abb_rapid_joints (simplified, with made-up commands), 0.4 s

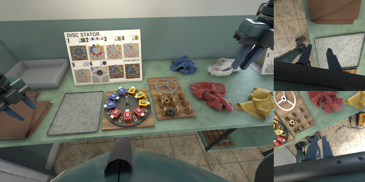R joints -14 124 21 107 -57 84 -140, 390 -366 298, 0 1 -100, -25 -97 -1, 16. L joints 89 77 -89 114 -90 90 -75, 393 365 148, 1 0 -100, 93 -37 1, 41. Torso joints 380. Base. Camera 109 -9 508, 69 -7 -72, -11 -99 0
T_ROB_R: MoveAbsJ [-14.4,124.1,21.3,106.5,-57.0,84.1,-140.1], v10, fine, tool0;
T_ROB_R: g_MoveTo 15.5;
T_ROB_L: MoveAbsJ [89.2,77.2,-88.9,113.6,-90.0,90.0,-75.2], v10, fine, tool0;
T_ROB_L: g_MoveTo 41.1;
Set_torso [379.7];
Set_base [0.0,0.0,0.0];

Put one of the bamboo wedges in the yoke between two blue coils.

T_ROB_R: MoveAbsJ [-13.5,123.2,20.5,106.8,-57.4,83.9,-139.0], v10, fine, tool0;
T_ROB_L: MoveAbsJ [89.2,77.1,-88.9,113.7,-90.1,90.1,-75.0], v10, fine, tool0;
Set_base [-0.1,-0.1,0.0];
